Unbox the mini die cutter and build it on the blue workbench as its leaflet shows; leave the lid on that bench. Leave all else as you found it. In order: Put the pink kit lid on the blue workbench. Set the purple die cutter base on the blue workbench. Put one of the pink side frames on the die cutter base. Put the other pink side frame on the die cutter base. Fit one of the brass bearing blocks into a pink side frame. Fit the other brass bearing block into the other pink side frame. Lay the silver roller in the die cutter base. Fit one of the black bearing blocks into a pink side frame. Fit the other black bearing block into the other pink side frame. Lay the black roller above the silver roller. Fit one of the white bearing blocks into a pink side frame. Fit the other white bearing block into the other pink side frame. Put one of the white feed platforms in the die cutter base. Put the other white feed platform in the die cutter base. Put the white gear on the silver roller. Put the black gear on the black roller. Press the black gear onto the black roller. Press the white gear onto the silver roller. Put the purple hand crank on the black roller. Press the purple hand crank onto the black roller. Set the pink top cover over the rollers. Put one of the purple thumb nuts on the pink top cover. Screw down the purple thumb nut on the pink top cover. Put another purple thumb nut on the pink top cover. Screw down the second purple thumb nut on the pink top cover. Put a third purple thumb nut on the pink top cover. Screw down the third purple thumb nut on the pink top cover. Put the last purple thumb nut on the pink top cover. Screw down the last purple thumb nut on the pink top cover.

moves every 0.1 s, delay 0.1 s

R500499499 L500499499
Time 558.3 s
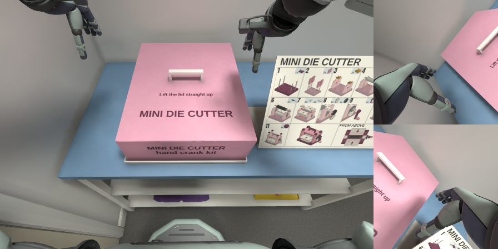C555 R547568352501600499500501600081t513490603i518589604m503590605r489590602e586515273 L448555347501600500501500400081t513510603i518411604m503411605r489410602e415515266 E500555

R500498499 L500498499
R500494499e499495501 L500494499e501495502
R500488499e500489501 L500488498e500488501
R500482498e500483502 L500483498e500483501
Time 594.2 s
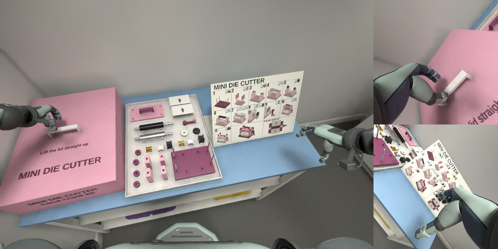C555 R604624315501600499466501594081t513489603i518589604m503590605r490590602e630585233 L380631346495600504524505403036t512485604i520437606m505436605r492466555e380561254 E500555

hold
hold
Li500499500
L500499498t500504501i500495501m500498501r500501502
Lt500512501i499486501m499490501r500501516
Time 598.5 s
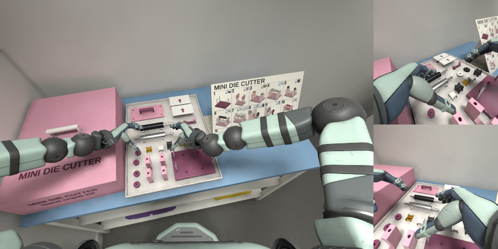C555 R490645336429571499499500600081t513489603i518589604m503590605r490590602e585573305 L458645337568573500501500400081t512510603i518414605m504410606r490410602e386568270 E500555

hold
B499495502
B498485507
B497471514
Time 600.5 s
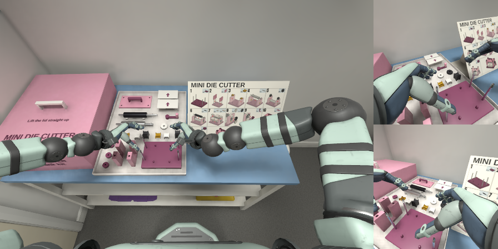C555 R491645336429571499499500600081t513489603i518589604m503590605r490590602e585573305 L458645337568573500501500400081t512510603i518414605m504410606r490410602e386568270 E500555

hold
hold
hold
R501507499 L501507498
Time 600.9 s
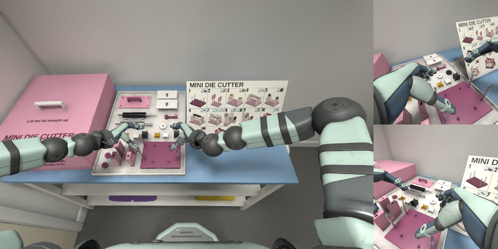C555 R490645336429571499499500600081t513489603i518589604m503590605r490590602e585573305 L458645337568573500501500400081t512510603i518414605m504410606r490410602e386568270 E500555

R503513498 L503513496501501500500
R503510499 L503510497
hold
hold
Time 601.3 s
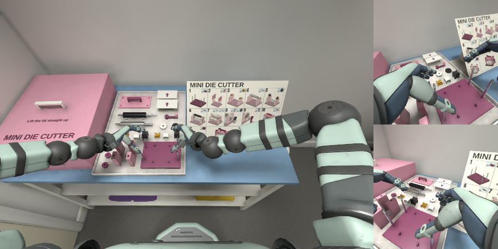C555 R491649336429571499499500600081t513489603i518589604m503590605r490590602e584576305 L458649336568573500500500400081t512510603i518414605m504410606r490410602e386570272 E500555

R501499498
hold
hold
R504507498 L502506498
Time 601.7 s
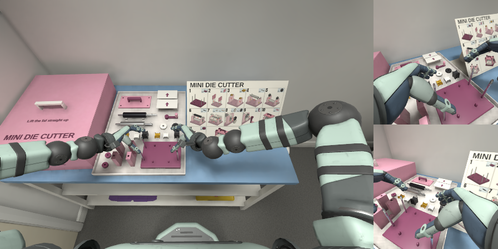C555 R491649336429571499499500600081t513489603i518589604m503590605r490590602e584576305 L458649336568573500500500400081t512510603i518414605m504410606r490410602e387570272 E500555

R507515496500501499500 L502512497499499500500
R507519496 L502516497
R504518498 L501515498
R502518499 L501516498
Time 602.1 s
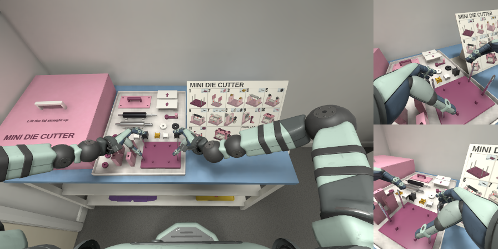C555 R493656335430571500500500600081t513489603i518589604m503590605r490590602e584580305 L459655335568573500501499400081t512510603i518414605m504410606r490410602e388573275 E500555

R501517499 L501515499
R500516499 L501514499
R500515499 L501512499
R501509499 L501508498i500496499
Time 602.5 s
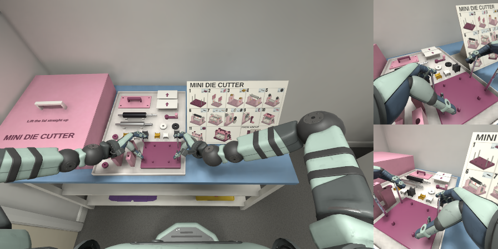C555 R493663335430571500500500600081t513489603i518589604m503590605r490590602e582585305 L459661335568573500501499400081t512510603i518414605m504410606r490410602e390576277 E500555

hold
Li500496499
Rt499507502i500498501m500498500r500498500 Lt500499501i500502501m500502500r500502500
Rt499510501i500495501m500495500r500495500 Lt500496501i500505501m500505499r500505500
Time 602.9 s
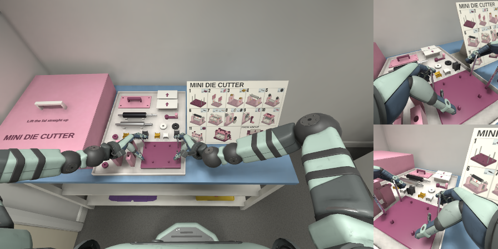C555 R493664335430571500500500600081t513490603i518589604m503589605r490590602e582586305 L459662335568573500501499400081t512510603i518411604m504411605r490410602e390577278 E500555

Rr500495500 Lm500505500r500505500
Ri500495500m500495500r500495500 Lt500494501i500505500m500505500r500505500
Rt500505500i500495500m500495500r500495500 Lt501499500i500506500m500506500r500505500
Rt500506500i500495500m500495500r500495500 Lt501501500i500506500r500505500
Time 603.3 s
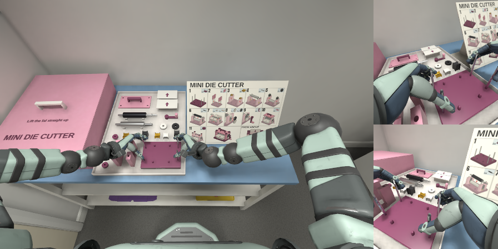C555 R493664335430571500500500600070t512500604i518581605m503583605r490583602e582586305 L459662335568573500501499400077t512508604i518418605m504417605r490417602e390577278 E500555

Rt500506500i500495500m500495500r500495500 Li500506500m500505500r500505500
Rt500506500i500495500m500495500r500495500 Li500506500m500505500r500505500
Rt500501500i500495500m500495500r500495500 Li500506500m500505500r500505500
Ri500495500m500495500r500495500 Li500506500m500505500r500505500
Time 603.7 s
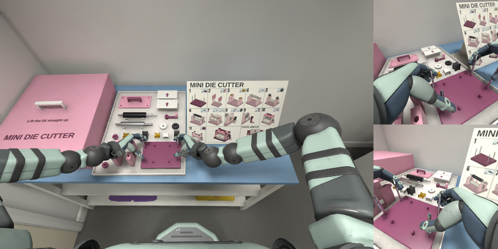C555 R493664335430571500500500600060t513504604i518575605m503577605r490577602e582586305 L459662335568573500501499400071t513508604i518426605m504424605r490423602e390577278 E500555

Ri500495500m500495500r500495500 Li500505500m500505500r500505500
Rt500503500i500499500m499500500r500494500 Lt500496501i500501500m499500500r500506500
Rt500516500i500495500m500498500 Lt500488502i500504500m500502500r500505500
Rt501528497i500489500m500494500 Lt500477503i500510500m500505500
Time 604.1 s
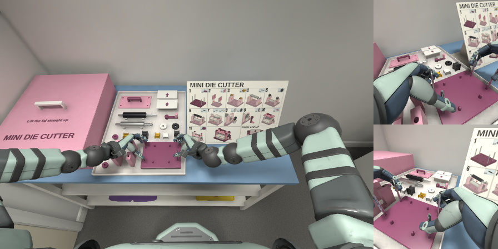C555 R493664334430571500500500600057t513504604i518572605m503576605r490571602e582586304 L459662335568573500501499400065t513505605i518429605m503425605r490430602e390577278 E500555

Rt502535494i500484499m500490499r500495500 Lt501467501i499516498m500509499
Rt501532494 Lt501471500i499517498m500511499r500506500
Rt501530494i499484498 Lt502472498i499518497m500513498
Ri499485499r501493499
Rm500490498 Lr501507499
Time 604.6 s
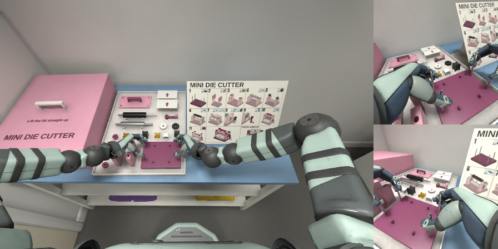C555 R493664334430571500500500600051t514508604i518570605m504574605r489571602e581586305 L459662335568573500501500400053t513496605i518434604m504427605r489430602e390577278 E500555

Lr501507499
hold
R502497500 L500498498
R502489499 L500489498
R504479499 L502480499
R511475498e516486496 L509475499
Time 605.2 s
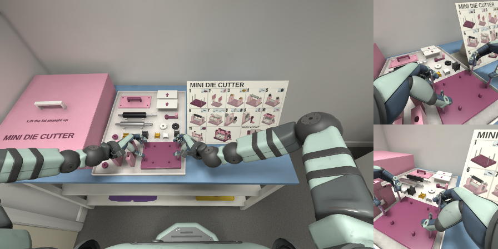C555 R493661334430572499500501600051t513509604i517570605m504574605r489571602e583583304 L460659334568573500501499400053t513496605i517434604m504428605r489431602e390575276 E500555

R520478496e521488493 L518478496
R531487494t500529495m500491499 L529486495i500513499m499510498r501507499
R538493494 L536492495
R541497494 L539496494
